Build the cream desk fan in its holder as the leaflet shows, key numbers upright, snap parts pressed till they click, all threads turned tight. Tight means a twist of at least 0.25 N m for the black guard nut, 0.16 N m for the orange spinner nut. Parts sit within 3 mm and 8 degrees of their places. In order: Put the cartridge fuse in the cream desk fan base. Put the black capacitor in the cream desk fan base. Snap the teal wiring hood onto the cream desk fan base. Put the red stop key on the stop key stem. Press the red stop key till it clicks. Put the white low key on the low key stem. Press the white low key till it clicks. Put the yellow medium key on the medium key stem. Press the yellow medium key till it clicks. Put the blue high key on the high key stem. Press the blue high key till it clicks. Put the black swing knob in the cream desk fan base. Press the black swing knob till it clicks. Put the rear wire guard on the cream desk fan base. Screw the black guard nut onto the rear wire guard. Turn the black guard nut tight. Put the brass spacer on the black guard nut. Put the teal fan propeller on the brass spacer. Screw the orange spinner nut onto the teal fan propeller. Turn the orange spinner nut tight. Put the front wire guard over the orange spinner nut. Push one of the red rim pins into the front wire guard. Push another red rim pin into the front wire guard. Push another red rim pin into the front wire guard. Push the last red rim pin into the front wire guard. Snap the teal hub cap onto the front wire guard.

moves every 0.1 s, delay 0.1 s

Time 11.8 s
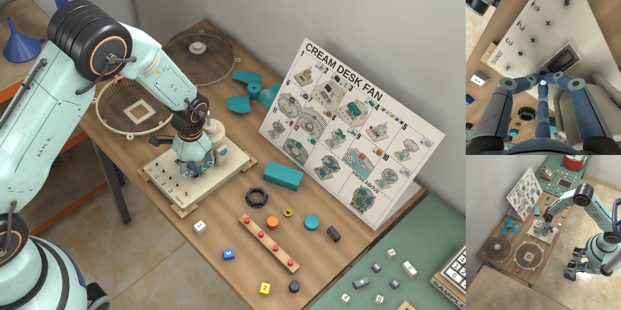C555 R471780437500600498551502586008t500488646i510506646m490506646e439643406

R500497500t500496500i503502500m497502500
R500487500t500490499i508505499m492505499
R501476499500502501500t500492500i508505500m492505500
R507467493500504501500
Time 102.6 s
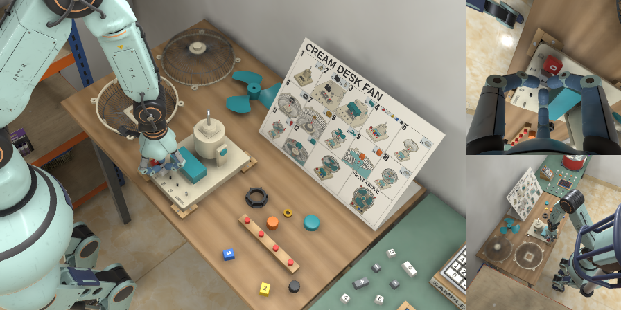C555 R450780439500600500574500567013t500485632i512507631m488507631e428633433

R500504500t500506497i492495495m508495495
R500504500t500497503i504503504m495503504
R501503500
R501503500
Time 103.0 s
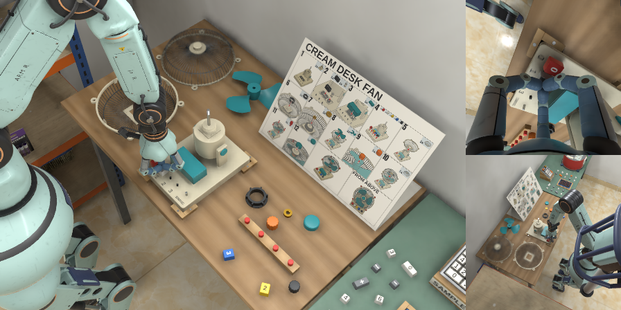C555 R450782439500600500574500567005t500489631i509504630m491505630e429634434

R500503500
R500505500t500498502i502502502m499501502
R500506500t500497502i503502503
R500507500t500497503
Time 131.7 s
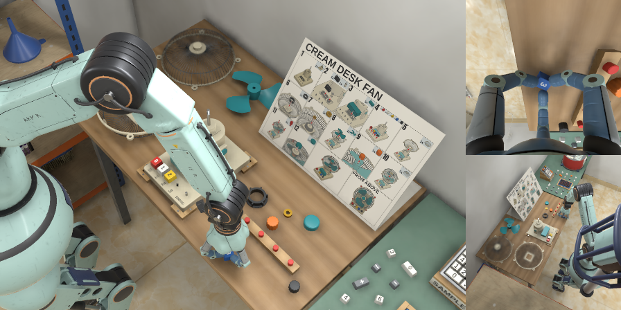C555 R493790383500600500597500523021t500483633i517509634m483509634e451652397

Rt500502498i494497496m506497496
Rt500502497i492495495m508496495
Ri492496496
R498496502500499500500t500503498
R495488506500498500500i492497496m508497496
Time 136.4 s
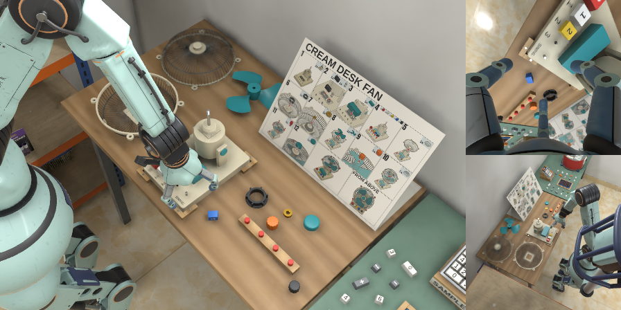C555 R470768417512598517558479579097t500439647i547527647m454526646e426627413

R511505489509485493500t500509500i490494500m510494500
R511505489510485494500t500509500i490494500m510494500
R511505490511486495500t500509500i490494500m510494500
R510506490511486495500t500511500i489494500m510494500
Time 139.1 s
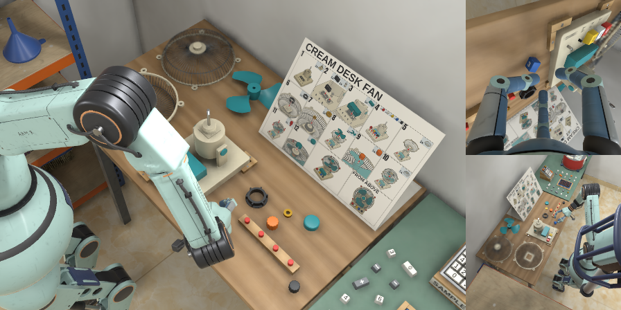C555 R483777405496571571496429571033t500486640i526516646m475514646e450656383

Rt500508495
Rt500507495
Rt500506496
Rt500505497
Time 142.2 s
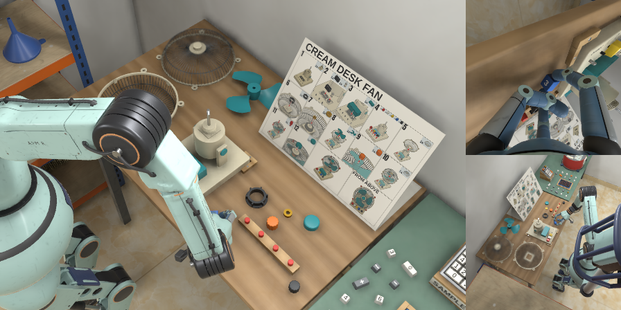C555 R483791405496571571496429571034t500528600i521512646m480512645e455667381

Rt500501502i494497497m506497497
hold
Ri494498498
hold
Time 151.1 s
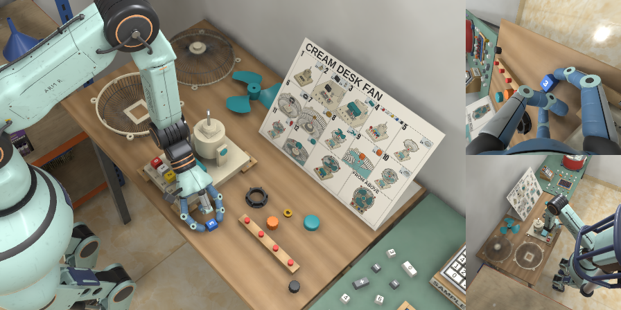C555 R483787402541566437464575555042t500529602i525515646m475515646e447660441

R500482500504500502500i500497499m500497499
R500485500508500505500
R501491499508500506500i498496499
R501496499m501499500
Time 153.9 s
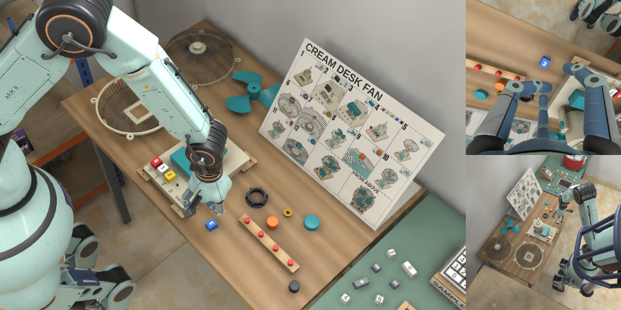C555 R483769402500600500445500584060t500490644i545526651m454526651e435634410

Rt500456498i517510496
Rt500478494i509505497m490506497
Rt500488496
Rt500493498
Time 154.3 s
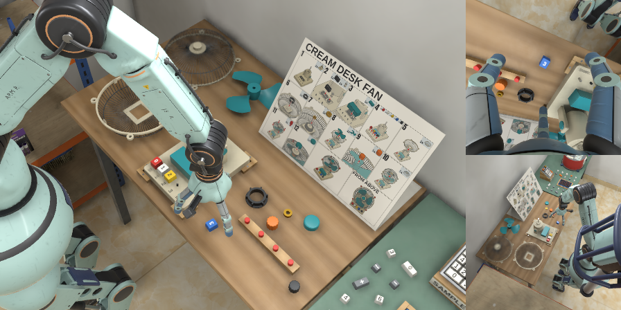C555 R483769402500600500445500584142t500423648i570540647m429540647e435634410

R500502500500502500500t500511500i490494500m510494500
R500504500500505500500t500514500m511494500
R500506500500506500500i491495499m509495499
R499507500500507500500t500505499i491495499m508496499
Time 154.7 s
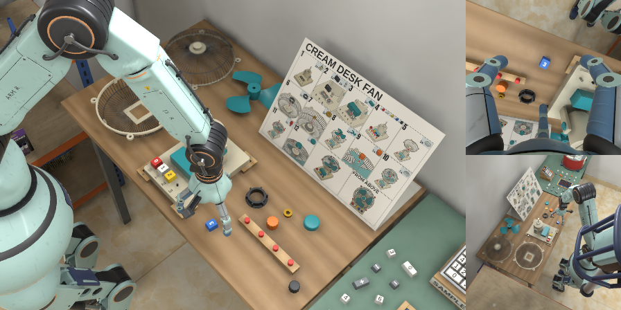C555 R483770402500600500449500586124t500432647i561535647m439535647e436634410

R499507500500507500500t500504500i490495500m509495500
R500507500500507500500t500504500i489494500m510494500
R501507500500508500500t500506500i489494500m510494500
R500507500500508500500t500507500i490494500m510494500
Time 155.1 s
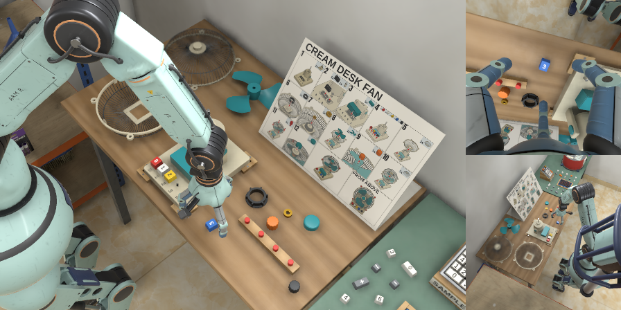C555 R483773402500600500459500591103t500437647i549529647m449529647e438636410

R500507500500507500500t500508500i490494499m510494500
R500506500500507500500t500508500i490494495m510494497
R500507500500507500500t500508500i490494491m510494493
R500507500500507500500t500508500i488493488m510494489
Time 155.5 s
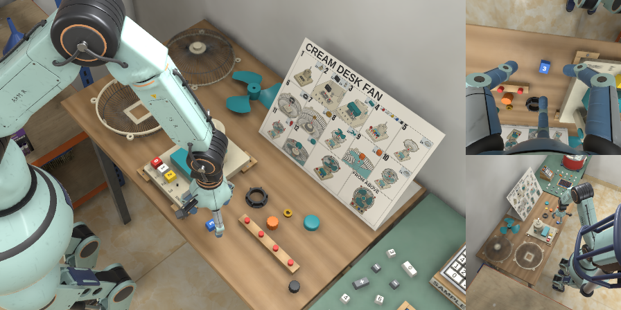C555 R483777402500600500471500596072t500448647i534520642m464521644e440638410

R500507500500507499500t500511496i490494491m510494489
R500506500500507499500t500512492i491495495m510495493
R499507500500507500500t500512489i498499498m508495497
R500507500501508500500t500512490i496498500m503499499
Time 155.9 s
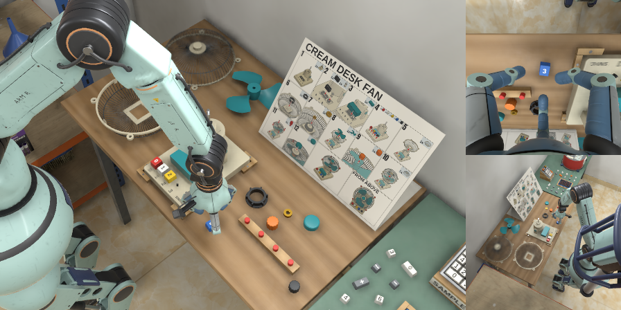C555 R483779402500600500480500598047t500461641i524514633m475514633e441640410

R500507500501508500500t500510494i497498500m503498500
R500506499500507500500t500507497m502499500
R500505500500506500500t500505499
R500504500500504500500t500495502i497498498m503498498
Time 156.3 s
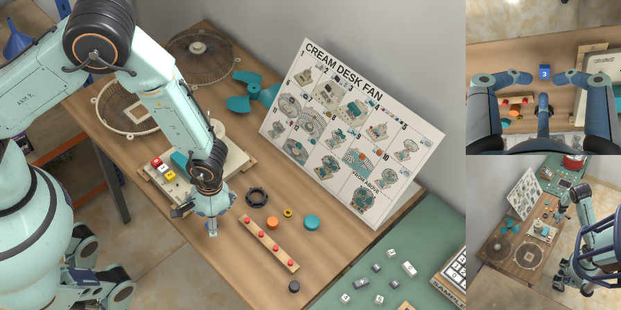C555 R483782402500600500491500600034t500473633i521512633m479512633e443642410

R500503500t500495501i500500499m500500499
R500501500500501500500t500503499i501501500
Rm499501501
R500500500
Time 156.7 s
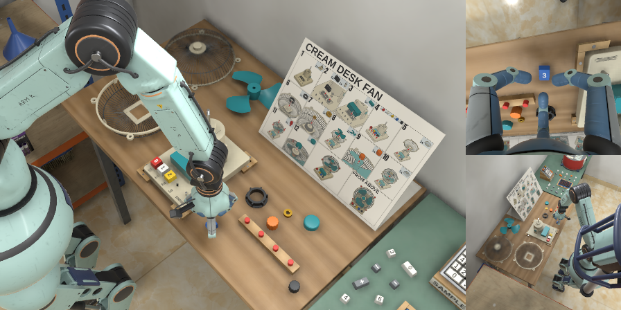C555 R483783402500600500494500600034t500473633i520512632m479512632e444643410

hold
hold
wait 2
R499505500
R499510501
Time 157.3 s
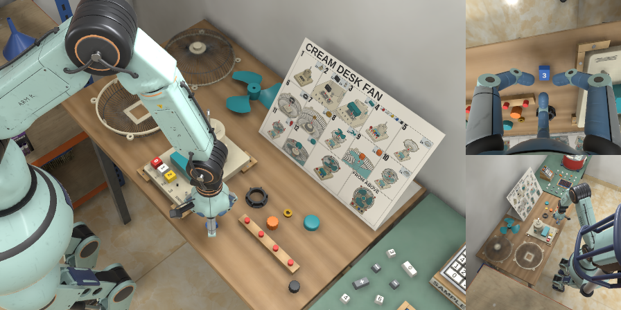C555 R483783402500600500494500600033t500476633i521512632m479512633e444643410

R499512501
R499513500
R500510500499500500500
R501506500
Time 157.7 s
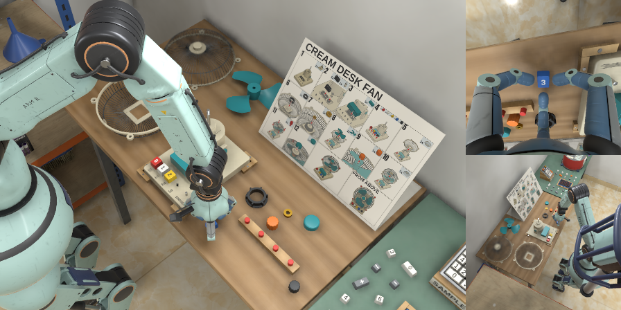C555 R482789402500600500494500600033t500476633i521512632m479512633e447646410

R500503500
hold
hold
R500500500
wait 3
Rt500504500i496498500m505497500
hold
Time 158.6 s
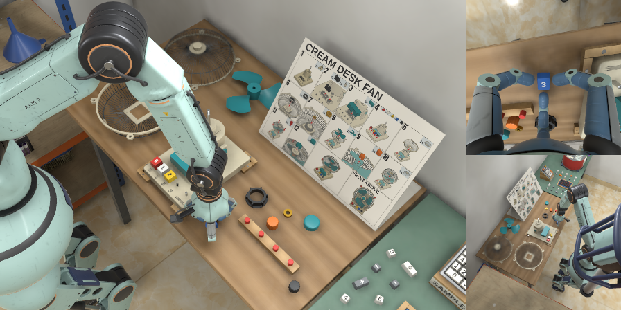C555 R482790402500600499494501600033t500476633i521512632m479512633e447648410

Rt500504500i496498500m505497500
Rt500503500i496497500m505497499
Rt500503500i496497500m505497500
Rt500499500i501500500m502499500
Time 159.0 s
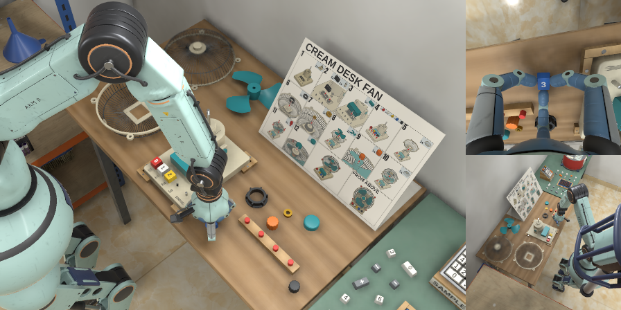C555 R482790402500600499494501600022t500481633i517510633m485509633e447648410

R500501500t500501498i497498498m502499498
Rt500503497i494497496m504497496
R500496500500502500500t500502499i496498498m502499498
R500489500500506500500m503499498
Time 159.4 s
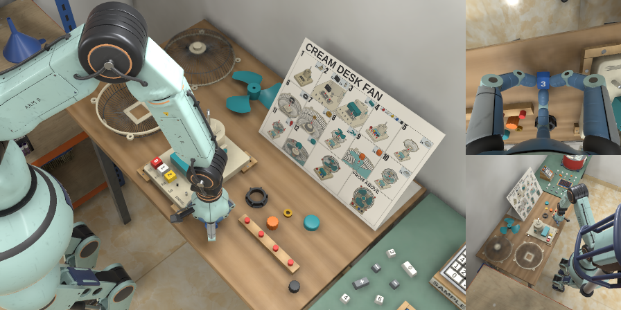C555 R482790402500600499494501600021t500480632i516510633m486508632e447648410

R498485502501514500500t500503499i497497498
R496486504501525500500t500503498
R495488506500532500500i496496497
R493490508500534500500t500504498m503498499
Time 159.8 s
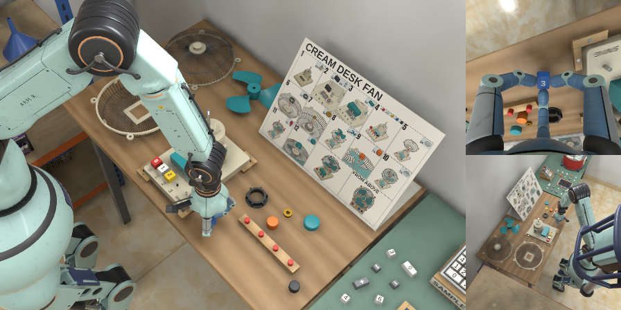C555 R481784403500600500516500599020t500480633i516510633m487508631e444643410

R492491510500534500500i495495496m504498498
R491493511501534501500t500504497
R491494511501535501500
R491495510500534500500
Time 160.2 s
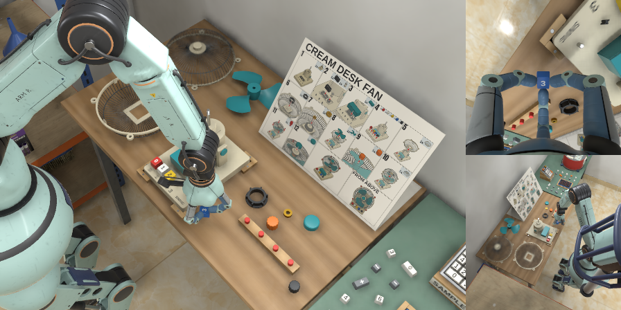C555 R478780407500600500563500578020t500480633i516510633m487508632e441639413

R490495511500534500500
R490496511501533500500
R491496511501533500500
R491497511500534500500
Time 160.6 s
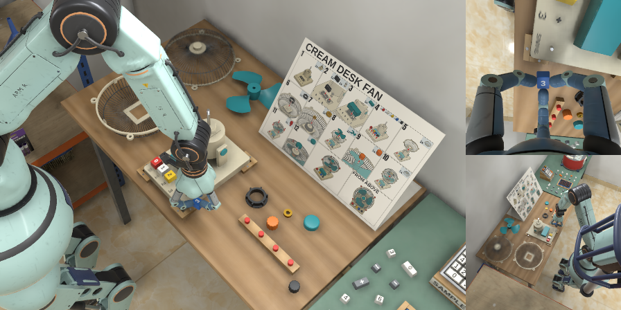C555 R474778412500600500593500536020t500480632i516510632m487507632e437636416

R490498511500534501500
R491497511501534500500
R490497511501534500500
R490498511500533500500
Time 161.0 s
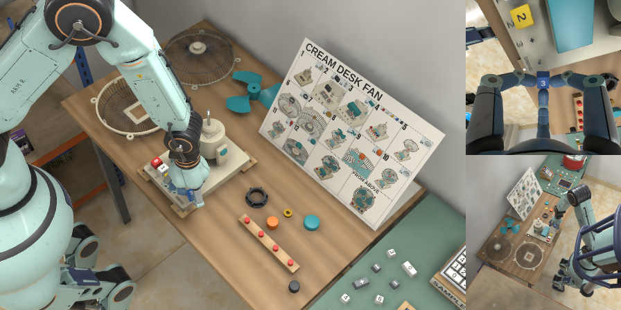C555 R470777417500600500599500485020t500480632i516510632m487507632e435634418

R490498512500534500500
R490498511501534500500i495494496
R491498511501534500500
R490499511500534501500
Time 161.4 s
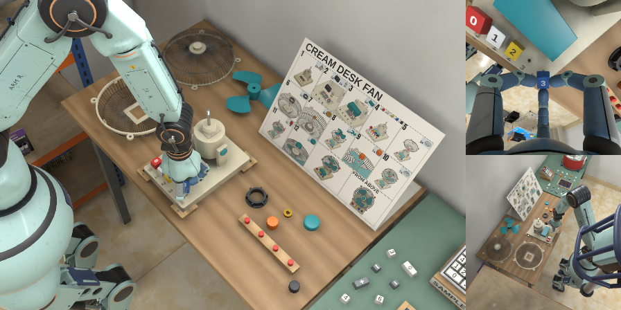C555 R465776422501600500579500438020t500480632i516510632m487507632e432633421

R490501512500534501500
R491502512500534500500
R493504509500528500500
R495507504500516500500
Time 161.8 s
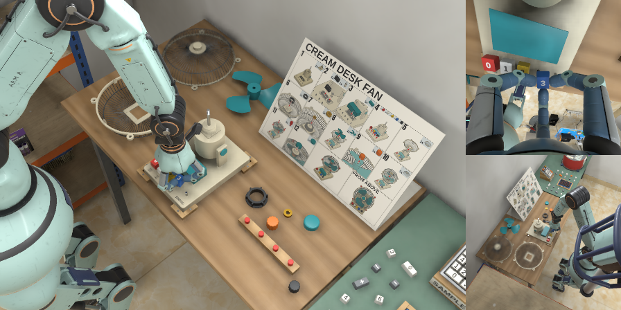C555 R461776427500600500538500407020t500480632i516509632m487507632e430632425

R498507501500507500500
R500505501501503500500
R500502501
hold
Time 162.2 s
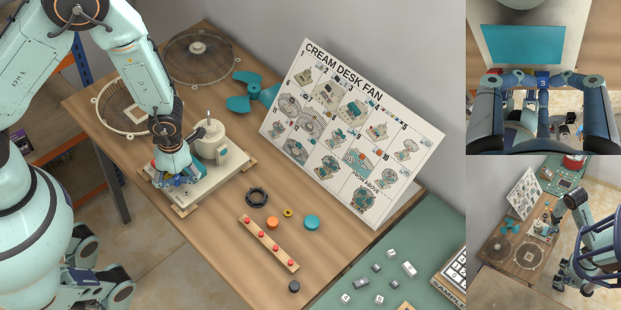C555 R460779428500600500523500403020t500480632i516509632m487507632e432634426

R500500500
hold
hold
R500500500499501500500t500505497i495493495m502498499
hold
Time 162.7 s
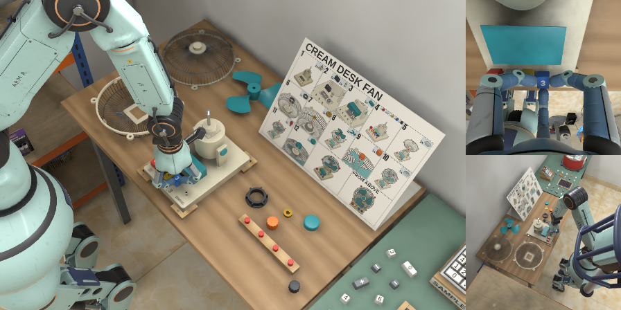C555 R460779428500600500522500403020t500480632i516509632m487507632e432634426

R500500500500500500500
hold
hold
hold
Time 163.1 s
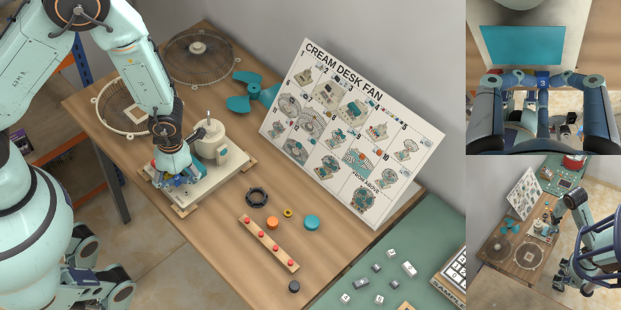C555 R460779428500600500522500402020t500480632i516509632m487507632e432634426

R500501500
R499502499
R499503499
R499503499
R500503500
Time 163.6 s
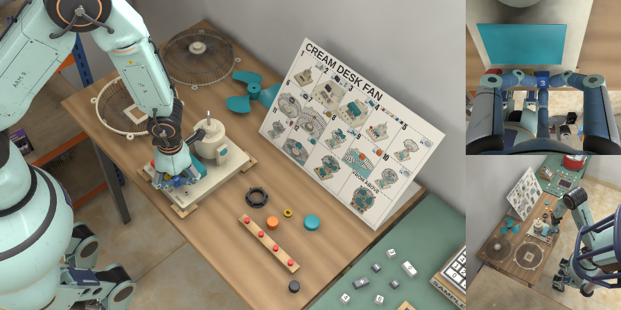C555 R459780428500600500522500402020t500480632i516509632m487507632e433634426

R500503500
R500503500
hold
R500501500
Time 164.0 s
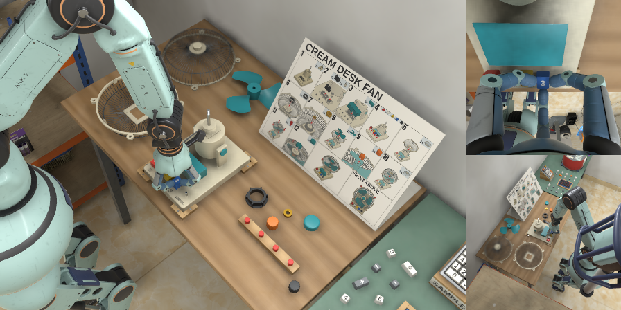C555 R459781428500600500522500402020t500480632i516509632m487507632e434635426

hold
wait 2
Rt500503499i498496498m501500500
R500499500t500501500i499500500m501500500
R500498500t500498500i502501500m498501500
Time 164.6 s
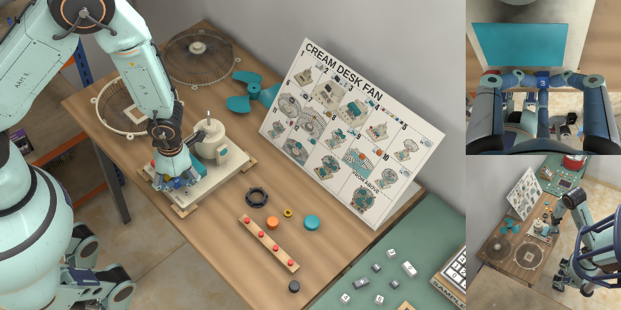C555 R459781428500600500522500402020t500480633i516509632m487507632e434636426

R500498500t500497500m497501500
R500496500t500498500i502501500m495503500
R500495500
R500496500t500501500m497502500
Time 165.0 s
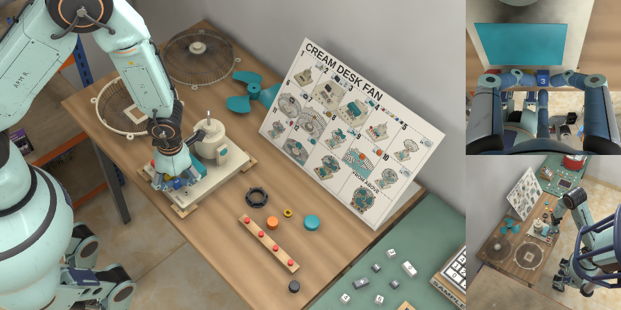C555 R459780428500600500522500402024t500477633i518510632m485508632e433635426

hold
R500500500
hold
Rt500506500i496498500m504498500
hold
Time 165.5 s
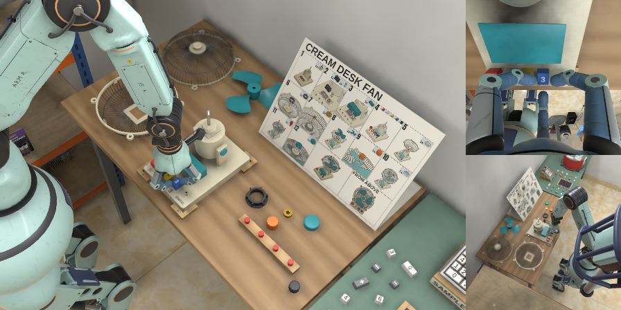C555 R459779428500600500522500402026t500479633i518510632m482510632e432634426

R500501501t500505500i496498500
R501501501t500499500i499500500m501500500
R501501501t500504497i493496496m506496496
R500502501t500502500i498498500m503499500
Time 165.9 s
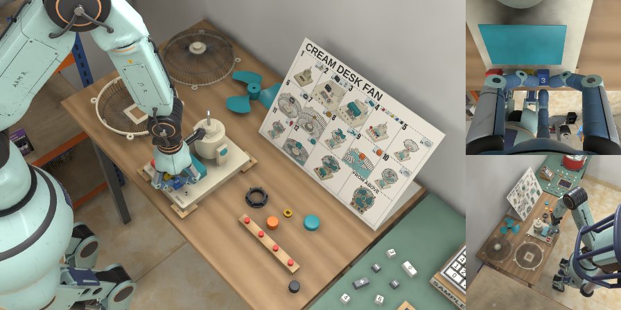C555 R460780428500600500522500402017t500483633i514509632m486508632e432634426

R500504501t500506497i492495495m508496496
R500504500t500499501i501500501m499501502
R500504500t500499501i502501502m498501502
R500504500
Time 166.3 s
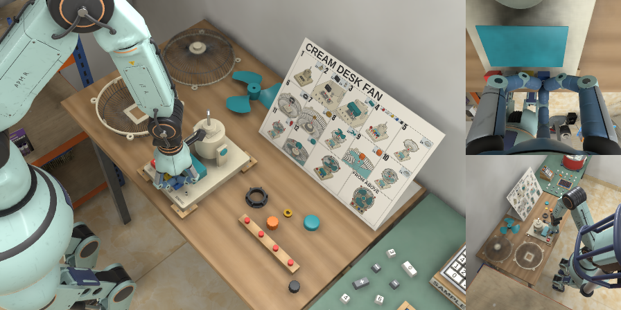C555 R460781428500600500522500402008t500487631i509505630m490506631e433635426

R500503500
R500503500
R500505500t500500501m499500501
R500506500i502501501
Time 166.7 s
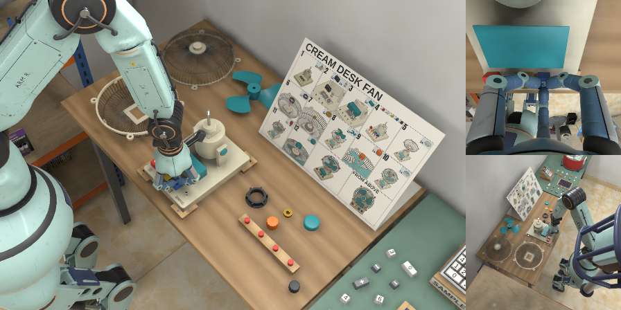C555 R460782428500600500522500402011t500486631i511506631m489507631e434636427

R500507500t500499502i502501502m499500502
R500508500
R500500500
Rt500500501i499500500m501499500
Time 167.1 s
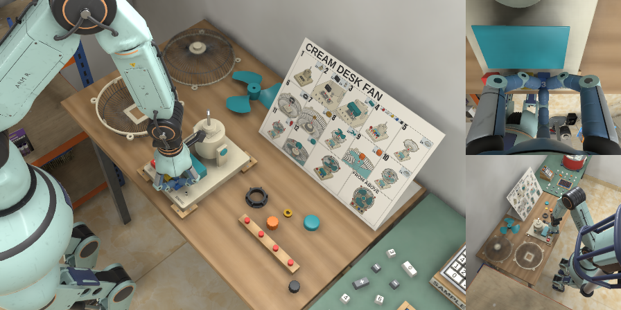C555 R460782428500600500522500402010t500487631i511506631m489507631e434636427

Rt500504498i494497497m505497497
Rt500506496i492495494m508495494
Rt500505497i494496496m507496496
Rm504498498
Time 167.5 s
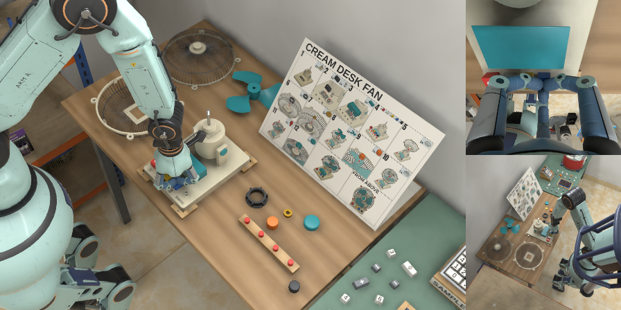C555 R460782428500600500522500402001t500491630i507503629m493504629e434636427

R501497499t500488504i511508504m489507504
R503488496500498500500t500482504i516510503m484510503
R509481491500496500500i514509503
R521483480500492500500t500493500i508505501m492505501
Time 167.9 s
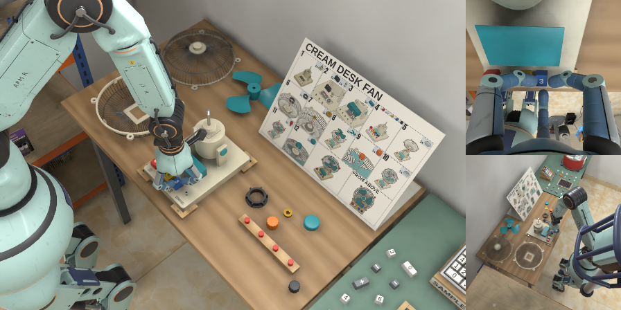C555 R461779427500600500524500403027t500477633i518510632m482510632e433635426

R534489469500489500500
R540496463500488500500
R540500463500488500500
R540502463499487500500
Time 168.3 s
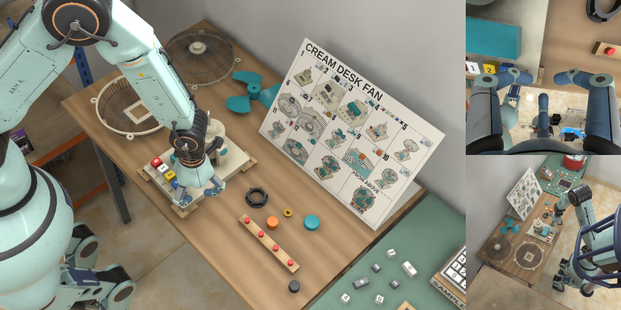C555 R475775414500600501539501408037t500474633i523513633m477513633e435634417

R540503462499487499500
R539504463499488499500
R540504463500488499500
R540504463500487499500
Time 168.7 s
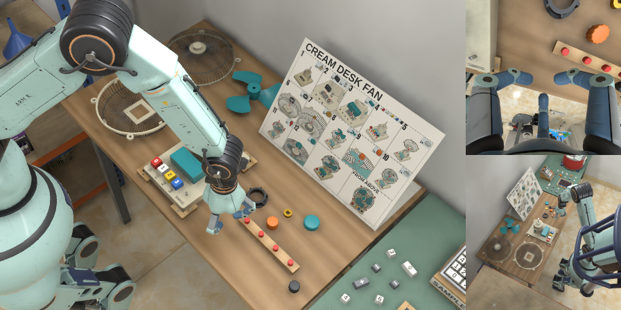C555 R493776398500600500556500417037t500474633i523513633m477513633e443641408

R541504462499487499500
R540504463499488500500
R540504463500487500500
R539505464500487499500
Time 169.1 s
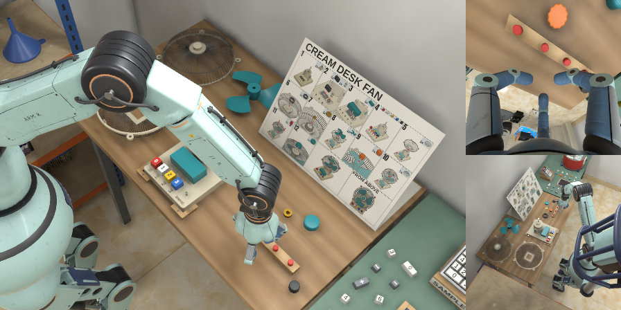C555 R511778381499600500571501430037t500474633i523513633m477513633e451652398

R539506463499488499500
R536506467499489499500
R530507473500490499500
R518507483500494499500
